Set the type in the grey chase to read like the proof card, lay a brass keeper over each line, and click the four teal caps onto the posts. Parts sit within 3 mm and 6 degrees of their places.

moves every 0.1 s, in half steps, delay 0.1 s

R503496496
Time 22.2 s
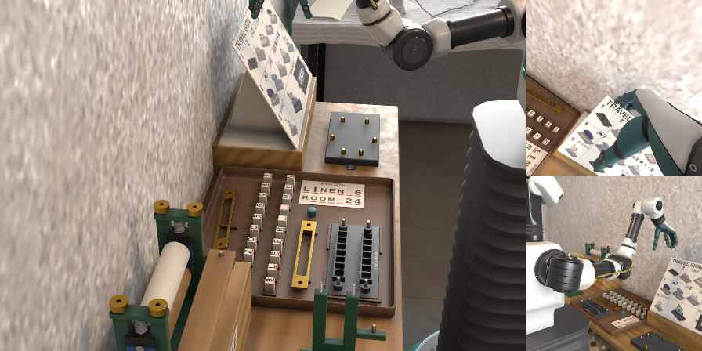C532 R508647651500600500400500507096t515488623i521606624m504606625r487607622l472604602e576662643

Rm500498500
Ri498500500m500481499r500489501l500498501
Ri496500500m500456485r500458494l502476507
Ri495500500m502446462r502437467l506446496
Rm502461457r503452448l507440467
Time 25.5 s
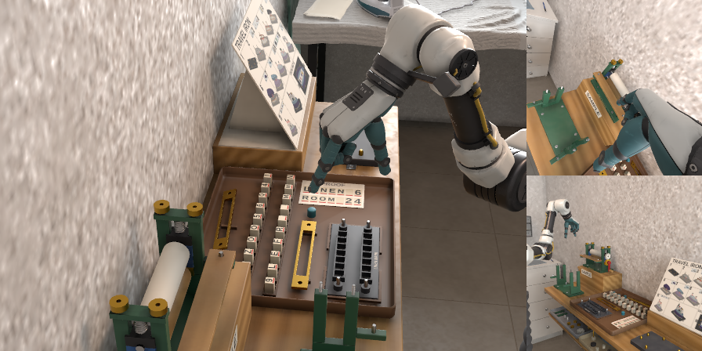C532 R529647484500600500408500460072t515488623i515606624m506543574r490540566l478539559e594662510

hold
hold
hold
hold
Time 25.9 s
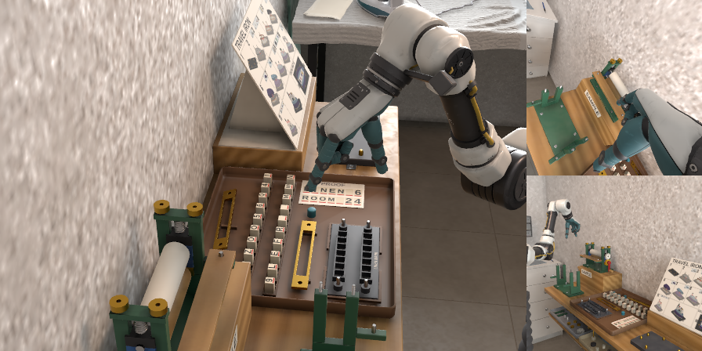C532 R528647486500600500408500460072t515488623i515606624m506543574r490540566l478539559e594662510

E493500
E472499
E441497
E407495
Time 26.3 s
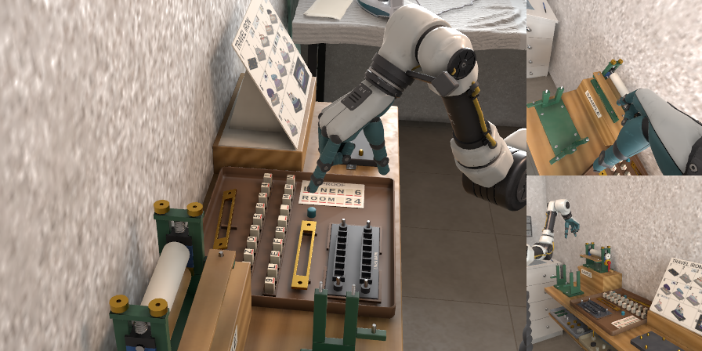C532 R529647485500600500408500460072t515488623i515606624m506543574r490540566l478539559e594662510

E379494
E360493
E353493
E358493
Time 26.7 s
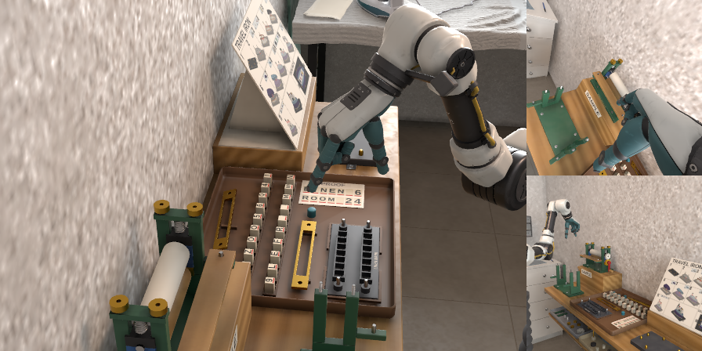C532 R529647485500600500408500460072t515488623i515606624m506543574r490540566l478539559e594662510

E375494
E403495
E438497
hold
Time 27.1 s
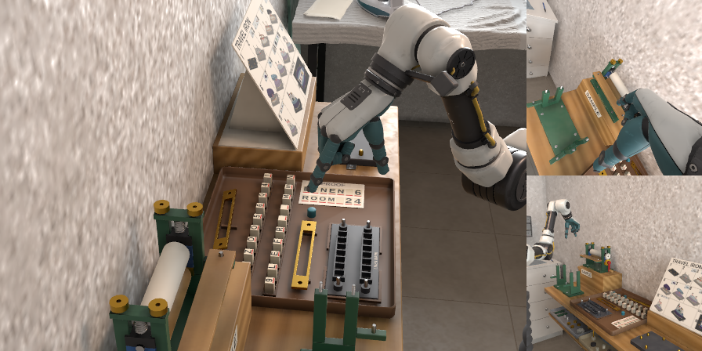C532 R529647485500600500408500460072t515488623i515606624m506543574r490540566l478539559e594662510

hold
hold
hold
hold
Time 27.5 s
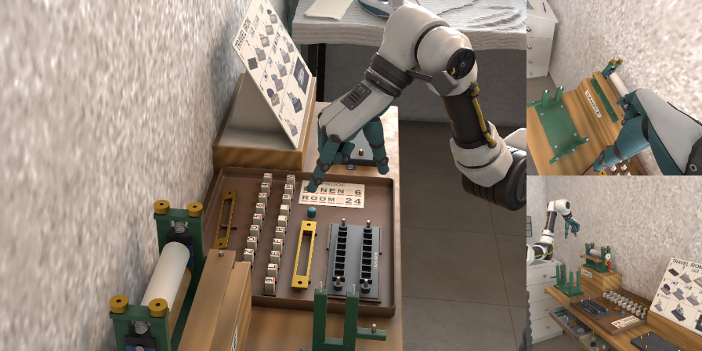C532 R529647485500600500408500460072t515488623i515606624m506543574r490540566l478539559e594662510

hold
R500504513t500503501i500497501
R498506517500502500500t500512502i500489502
R499506512t500511501i500489501
R503500501t500512500i500487500
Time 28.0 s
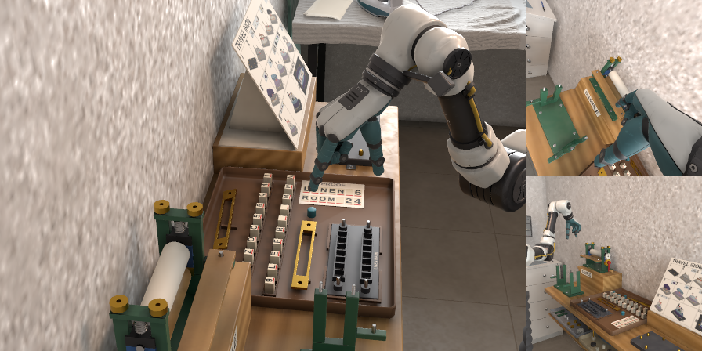C532 R528648488500600500408500461056t515498625i515595626m506543574r490540566l478539559e593663511

Rt500509500i500489500
Rt500511500i500488500
Rt500512500i500488500
Rt500510500i500488500
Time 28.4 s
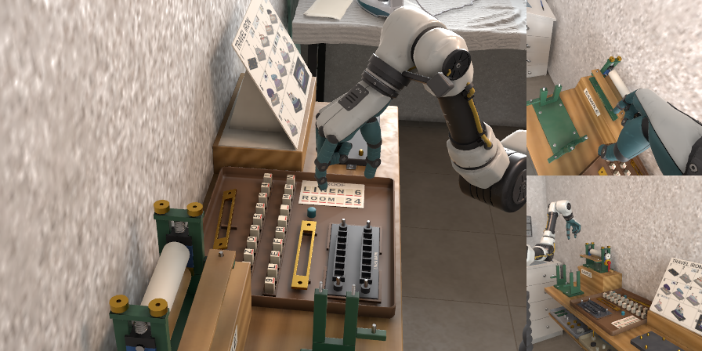C532 R528648488500600500408500461039t515509625i515582625m506543574r490540566l478539559e593663511

Rt500509500i500488500
R504494498501500502500t500509500i500495500
Rt500509500i500496500
Rt500505499i500491499r500500499
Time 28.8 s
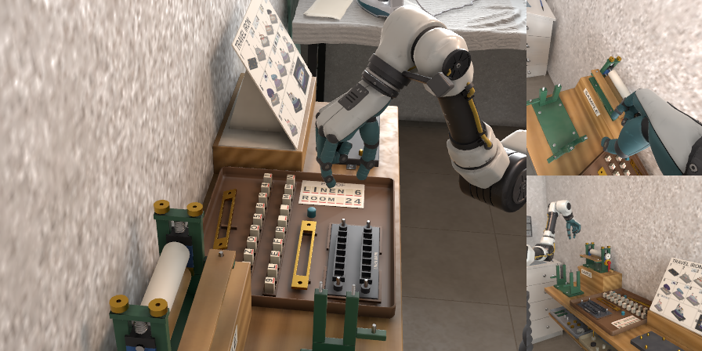C532 R528648488500600500408500461019t515522625i515570626m506543574r490540566l478539559e593663510

Rt500503500i500498500
hold
hold
R501506520496500509500r500500501
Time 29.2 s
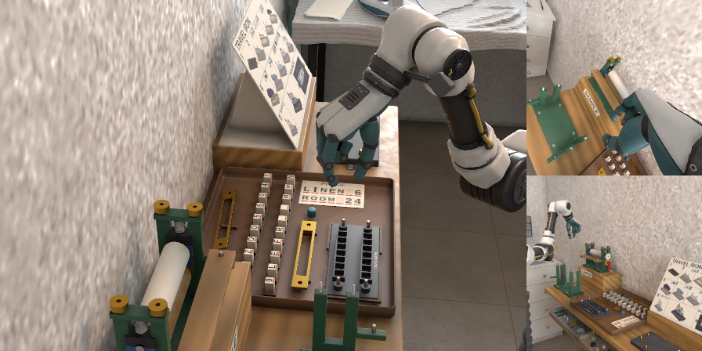C532 R528648488500600500408500461015t515525625i516568626m506543574r490540566l478539559e593663510

R497516542491502518500
R490530571489504522500
R483538588492508520500
R478546600495510516500
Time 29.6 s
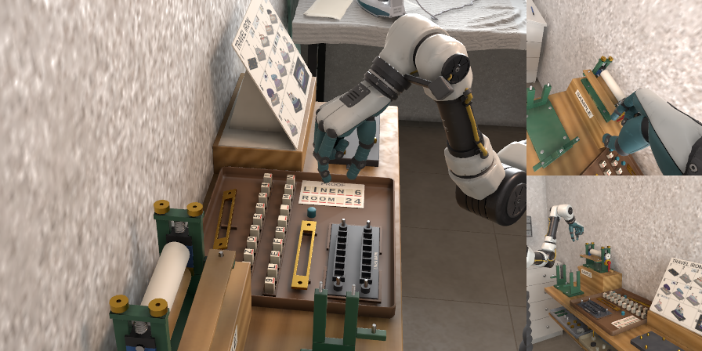C532 R526652497489599495408487463015t515525625i516568626m506543574r490540566l478539559e593672513

R475550603497510511500
R473550604498510505500
R472550607499512498500
R472550607501512493500
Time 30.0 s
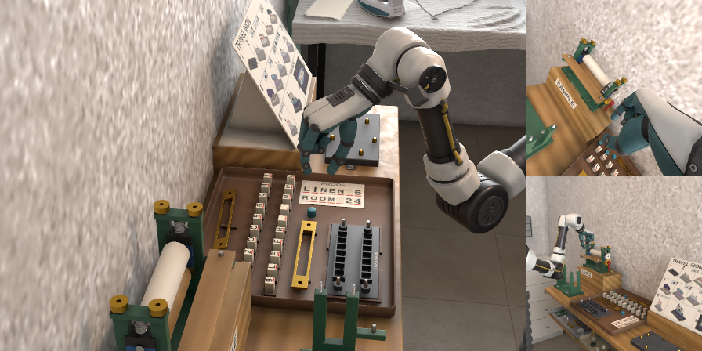C532 R520663518482598493407481470015t515525625i516568626m506543574r490540566l478539559e590686528

R471552605503514489500
R471552605503514485500
R470554603504516482500
R470554603506516481500
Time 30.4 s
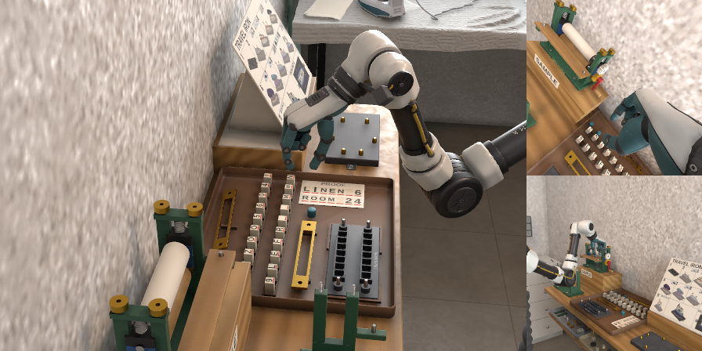C532 R514674539490599496403489478015t515525625i516568626m506543574r490540566l478539559e586693550

R470556602506518481500
R472556602503518489500
R472560602502518495500
R476562601502516499500
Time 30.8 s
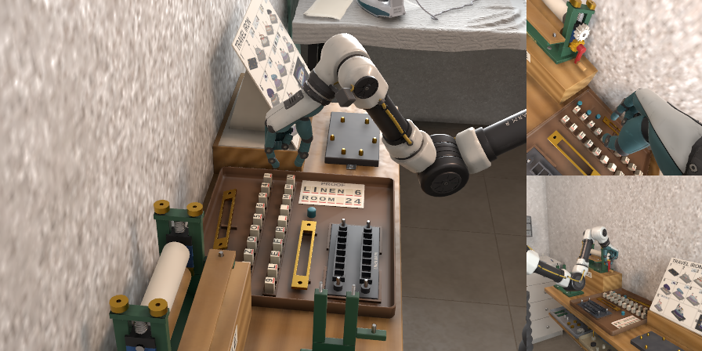C532 R508686560500600500401500490015t515525625i516568626m506543574r490540566l478539559e585694569

R475564599500516500500
R476568596501514502500
R476572592501514502500
R478576588501514502500
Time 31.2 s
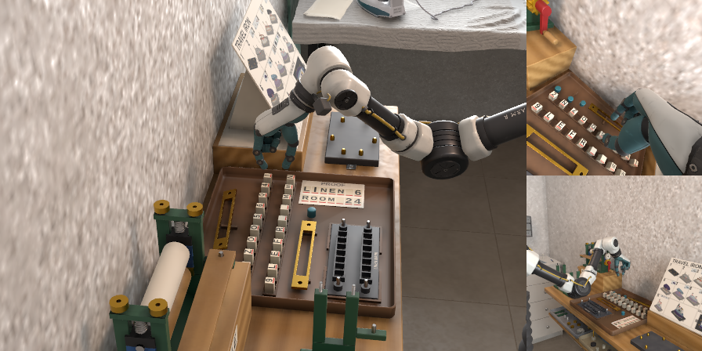C532 R502701582501600500400501501015t515525625i516568626m506543574r490540566l478539559e592697591

R478582584500514500500
R482590577501512502500
R483596567501510502500
R488594551501508502500
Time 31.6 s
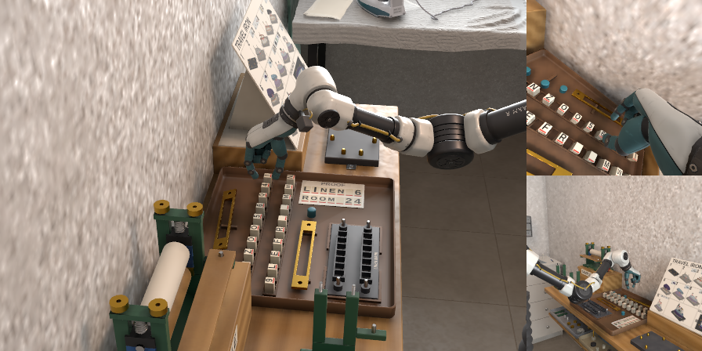C532 R498717596501600500400501509015t515525625i516568626m506543574r490540566l478539559e596698598

R493588535501508502500
R498572517
R501550506
R502524499500502500500
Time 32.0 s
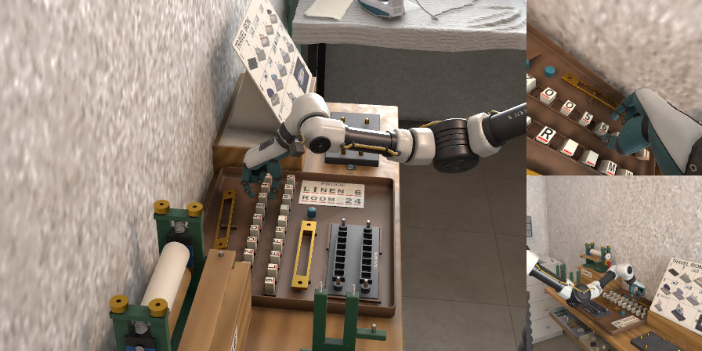C532 R496735603500600500401500513015t515525625i516568626m506543574r490540566l478539559e599702599

hold
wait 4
R504494498
hold
hold
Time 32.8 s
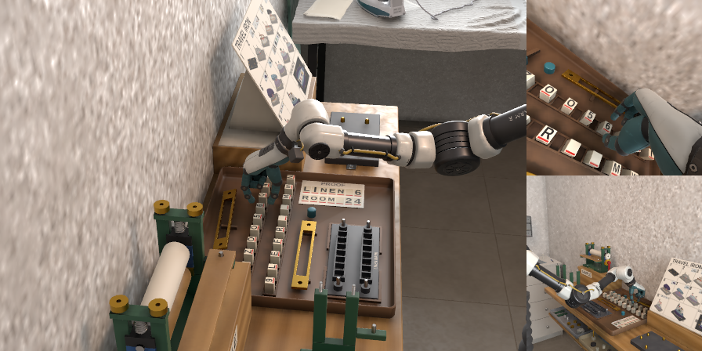C532 R496736602501600500401501514015t515525625i516568626m506543574r490540566l478539559e599702598

hold
R499508498t500506500i500495500
R495522498
R496526497t500506500i500494500
R499518498t500506500i500494500
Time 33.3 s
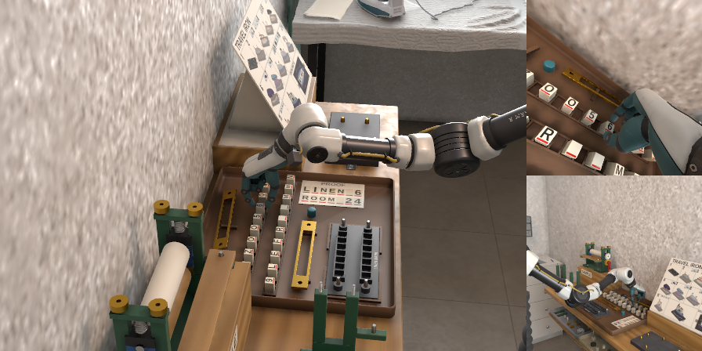C532 R495740602501600500401501514007t515531625i516563626m506543574r490540566l478539559e599702596

R504508498t499506500i500494500
R504504500t500504499i500496499r500500499
Rt501509497i501493497m500500498r500500498l501500499
Rt502514495i502488496m500500497r500500497l501500497
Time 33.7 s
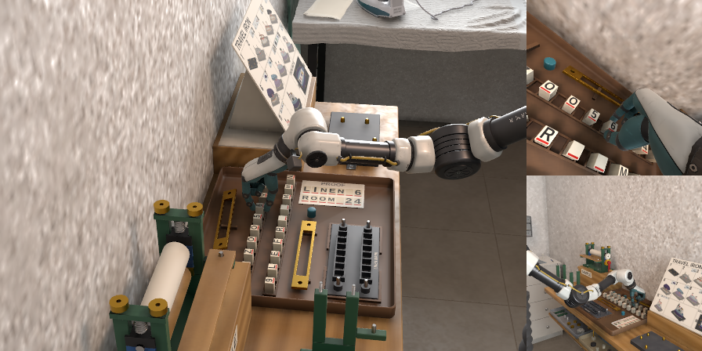C532 R495741602500600500401500514006t515532625i515561626m506543574r490540566l478539559e599703596

Rt501515495i502488496m500500497r500500497
Rm500500497r500500497l501500497
Rt501513496m500500497r500500497
R504488498m500500497r500500497l500500498
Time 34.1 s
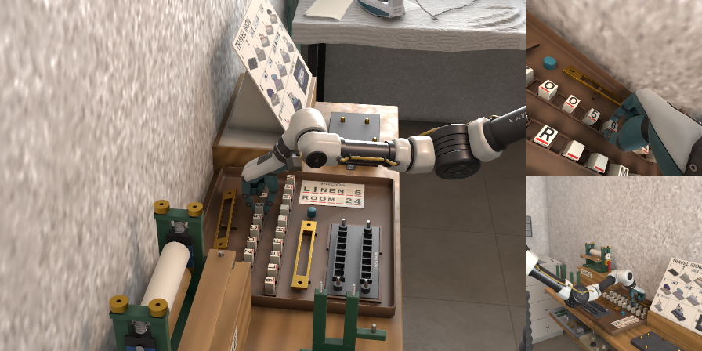C532 R495741602500600500401500514004t515533625i516560626m506544570r490540562l479539556e599703596

R504470498
R509452495m500500497r500500497l500500498
R520442490
R533446485m500500497r500501498l500501498
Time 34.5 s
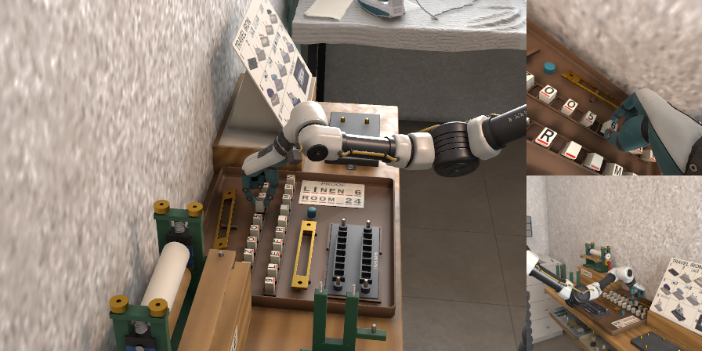C532 R496735602501600500401501514005t515533625i516561626m506544566r491540558l479539553e600702598

R543452480
R554468474m500501497r499501499l500501499
R567480465
R580492458
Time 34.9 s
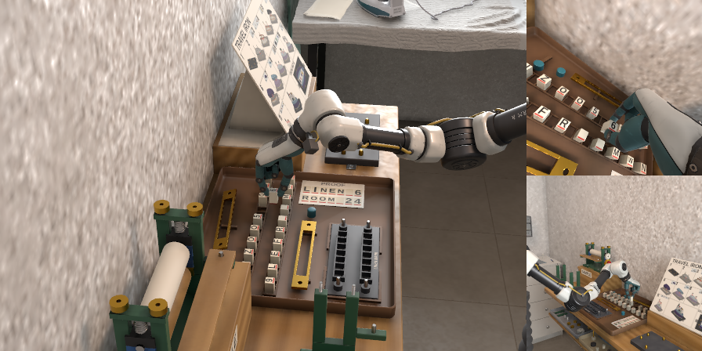C532 R506728597500600500401500514005t515533625i516561626m506545563r490541557l478541552e607703606

R594494451r500501499l500501499
R604496448
R606496447
R598500449r500502499
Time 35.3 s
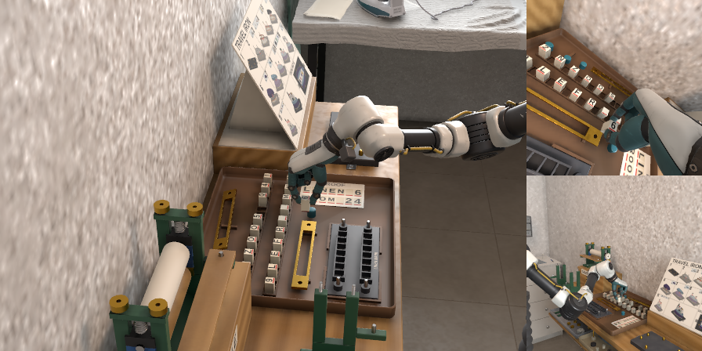C532 R525728587500600500401500514005t515533625i516561626m506545563r490542556l478542551e619703617

R585502456
R565510464
R545516474
R526524484
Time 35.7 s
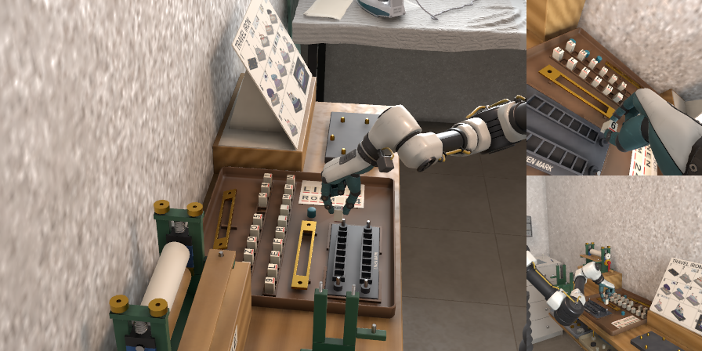C532 R539730580500600500401500514005t515533625i516561626m506545563r490543556l478542551e628705621

R511530492
R503526496
R501514497
hold
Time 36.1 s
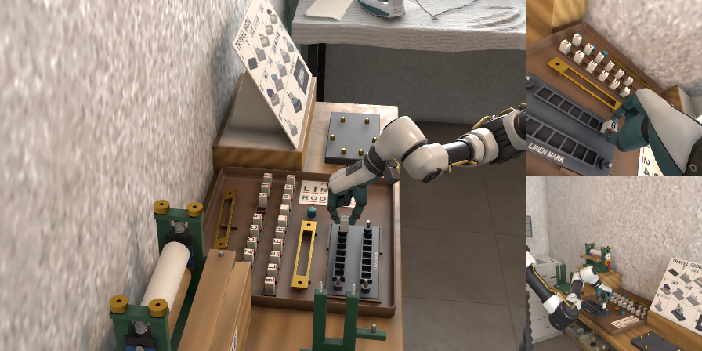C532 R540735580501600500401501514005t515533625i516561626m506545563r490543556l478542551e630709618

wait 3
R498498496
R498500496
hold
hold
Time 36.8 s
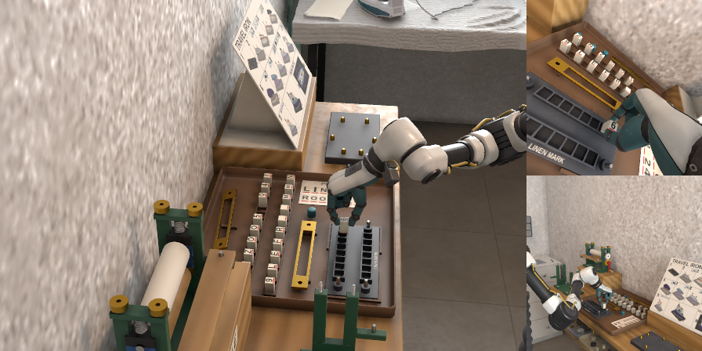C532 R540735580501600500401501514005t515533625i516561626m506545563r490543556l478542551e630709617

hold
R498498496
R497500495500500504500
R497504495
R500508496502500504500
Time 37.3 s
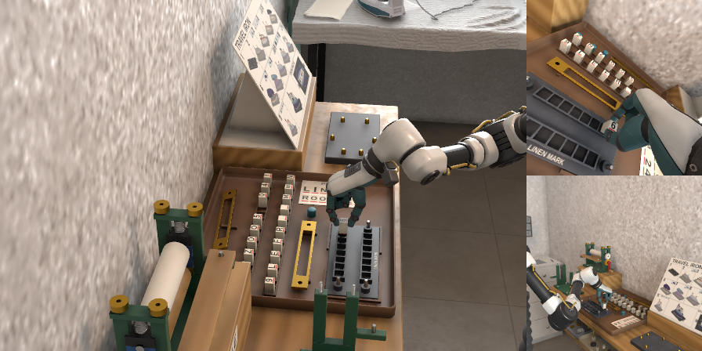C532 R540735579499600500401499514005t515533625i516561626m506545563r490543556l478542551e631710616

R501510497
R501510497
R499510498
R499512498
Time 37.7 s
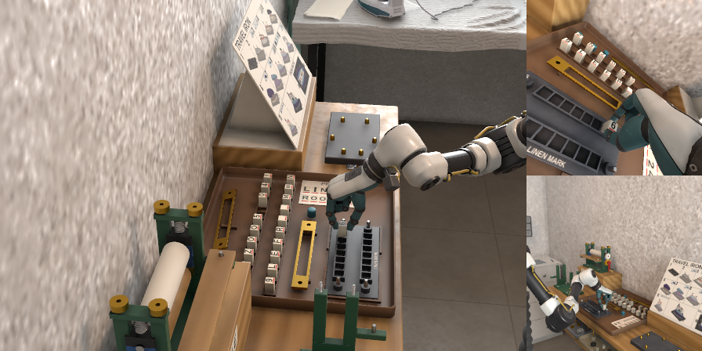C532 R539738579498600500401498514005t515533625i516560626m506545563r490543556l478542551e632713614

R501508497
hold
R501500497
hold
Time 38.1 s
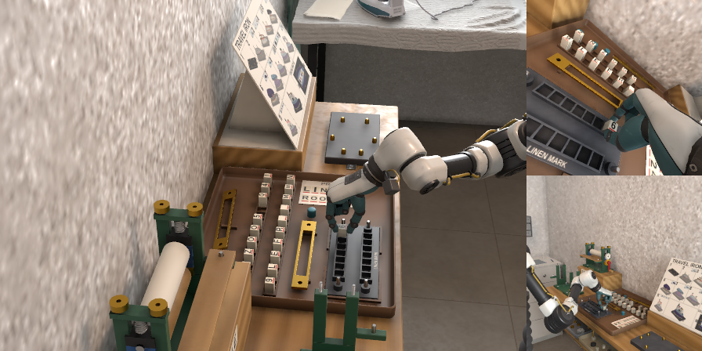C532 R539739579498600500401498514006t515532625i516561625m506545563r490543556l478542551e633713613

hold
Rt501507498i501494498
R499498498t500499500i500499500
R499494498t500498500i500502500
R499490498t500496500i500504500
R499478498t500494500i499508500m500500502r500499502l500499501
R495468503i499506500m500497504r500496503l501497503
R480466513m500500505r500499505l500499504
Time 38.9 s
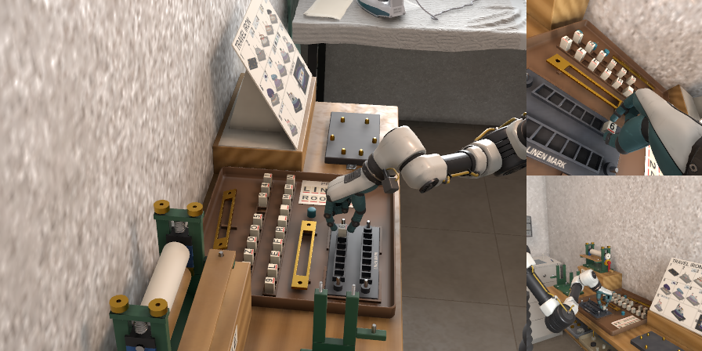C532 R539738579498600500401498514012t515528625i515565626m506545563r490543556l478541551e632712614

R461474525t500499500m500500504r500499504l500499503
R437482540499500498500m500502505r500501505l500501504
R419490553i500499500m500500506
R408494561499500498500t500501500r500500503l500500503
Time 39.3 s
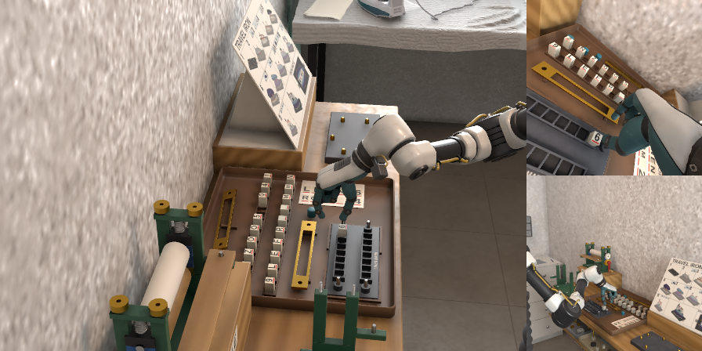C532 R532733584499600500401499514017t515525625i515569626m506544569r490541562l478540556e626706618

R408496561m500499503
R418500554500500500500r500499501
R436506542r500499501l501500501
R460512528l501499501
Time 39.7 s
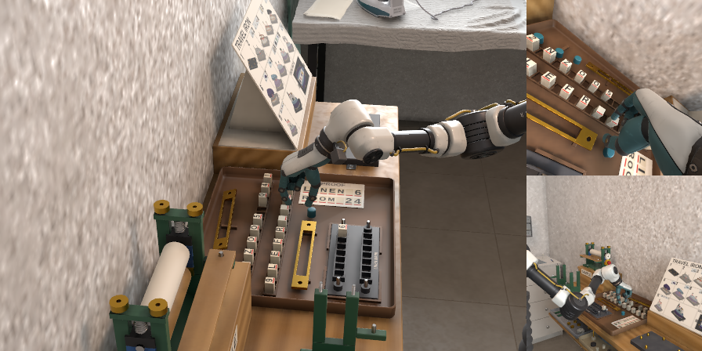C532 R513733597501600499401501514015t515526625i515569626m507543574r490540565l478540559e613703612

R479516516
R494512505
hold
hold
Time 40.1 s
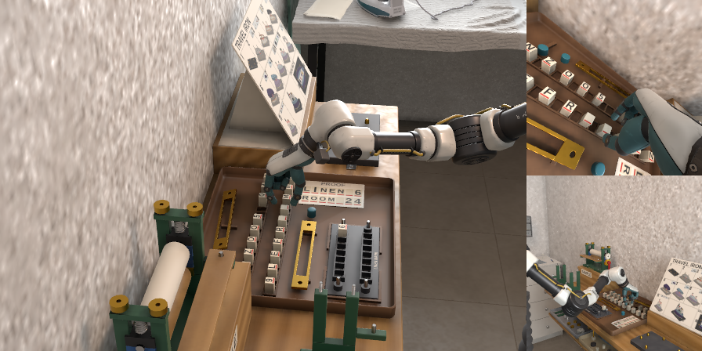C532 R508736600500600499401500514015t515526625i515569626m507543574r490540566l479539560e611704610

hold
hold
R502496499
hold
R503494501
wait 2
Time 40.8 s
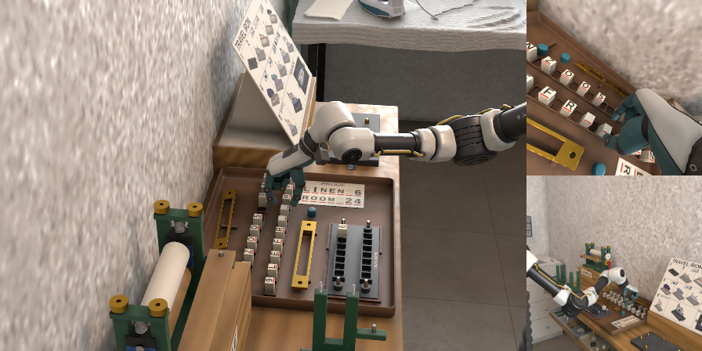C532 R508736600500600500401500514015t515526625i515569626m507543574r490540566l479539560e611704610

hold
R504512498t500506500i500494500
R504526498
R503528496t500506500i501493500
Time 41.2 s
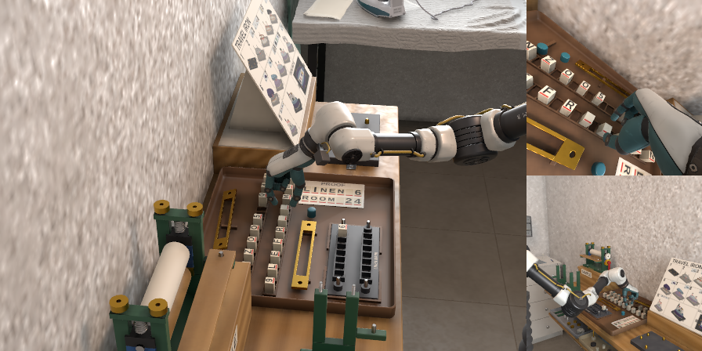C532 R509738601500600500401500514011t515529625i515566626m507543574r490540566l479539560e611704610

R501518497t500506500i501493500
R502508499t500501500i501493500
R504504498t501505498i501495498
Rt501511496i501492496m500500497r500501498l500501498
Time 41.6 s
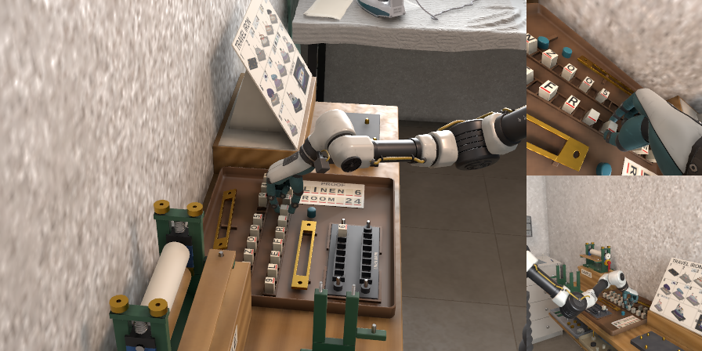C532 R509741600500600500401500514006t515531625i516560627m507543574r490540566l479539560e612706608

Rt502516495i502488495r500500497l501500497
R502500499t501514496m500500497r500500497l501500497
Rm500500497r500500497l501500497
Rt501513496m500500497r500500497
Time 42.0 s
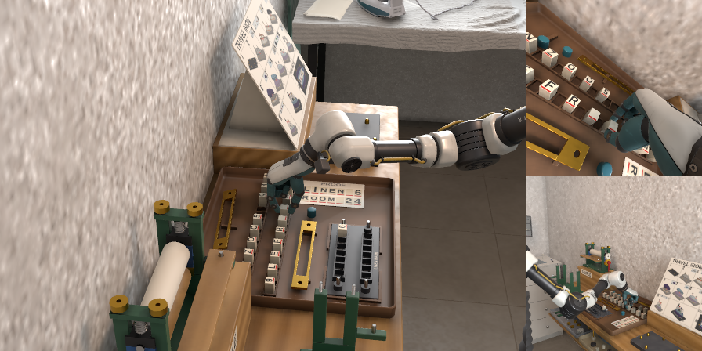C532 R509742600500600500401500514004t515533624i516560625m507543570r490540562l479539556e612706608

R502488499m500500497r500500497l500500498
R504470498m500500497r500500497l500500498
R508450494
R515442485m500500497r499501498l500501498
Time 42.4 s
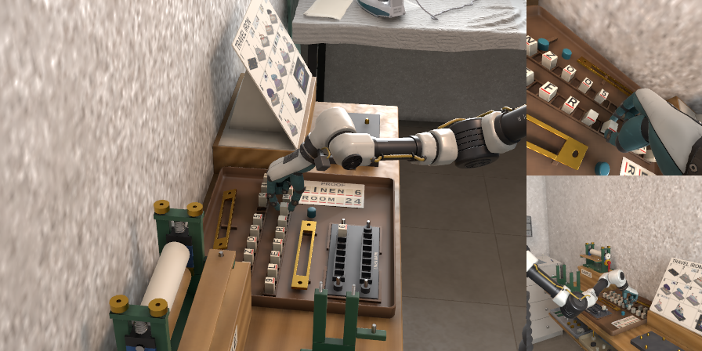C532 R509739600500600500401500514004t515533624i516561625m507544567r491540559l479539554e612705609

R526446475
R535456468
R547468460m500501498r500501499l500501499
R557482450
